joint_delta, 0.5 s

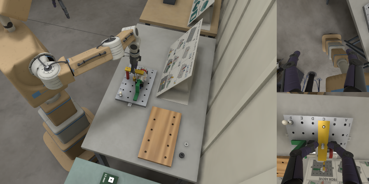R joints 92 15 -119 51 -69 20 99, 499 -275 133, -2 0 -100, 87 50 -2, 23, tips 0 -20 145, 0 20 146. L joints 135 28 -107 108 -83 39 -103, 347 219 396, 0 0 -100, 0 -100 0, 126, tips 0 75 146, 0 -74 147. Torso joints 668. Base. Camera -87 -919 1207, 38 39 -84, 72 -69 0

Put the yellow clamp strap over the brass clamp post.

R500500500500500500500517t500492500i500509500 B500500500
